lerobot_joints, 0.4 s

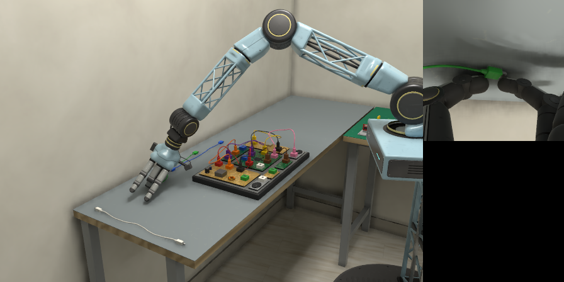R joints 13 60 28 84 -63 18 -33, 957 81 9, 48 9 -87, 4 99 12, 12, tips 0 -19 158, 30 123 159, 0 16 160, -30 119 162. Torso joints 497. Base. Camera 443 1474 739, 18 -92 -36, -98 -19 -3
{"j1.pos": 13.3, "j2.pos": 60.0, "j3.pos": 27.8, "j4.pos": 84.2, "j5.pos": -63.0, "j6.pos": 18.5, "j7.pos": -33.4, "grip.pos": 8, "thumb_x.pos": 0.0, "thumb_y.pos": -19.2, "thumb_z.pos": 158.1, "index_x.pos": 30.3, "index_y.pos": 122.9, "index_z.pos": 158.6, "middle_x.pos": 0.0, "middle_y.pos": 16.4, "middle_z.pos": 160.1, "ring_x.pos": -30.3, "ring_y.pos": 119.5, "ring_z.pos": 161.6, "t1.pos": 497.4, "forward.pos": 0.0, "left.pos": 0.0, "turn_left.pos": 0.0}

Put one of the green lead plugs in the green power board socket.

{"j1.pos": 12.2, "j2.pos": 58.1, "j3.pos": 25.5, "j4.pos": 87.6, "j5.pos": -64.4, "j6.pos": 16.2, "j7.pos": -30.0, "grip.pos": 8, "thumb_x.pos": 0.0, "thumb_y.pos": -19.1, "thumb_z.pos": 158.2, "index_x.pos": 30.3, "index_y.pos": 125.5, "index_z.pos": 156.1, "middle_x.pos": 0.0, "middle_y.pos": 16.1, "middle_z.pos": 160.7, "ring_x.pos": -30.3, "ring_y.pos": 124.6, "ring_z.pos": 156.7, "t1.pos": 498.9, "forward.pos": 0.0, "left.pos": 0.0, "turn_left.pos": 0.0}
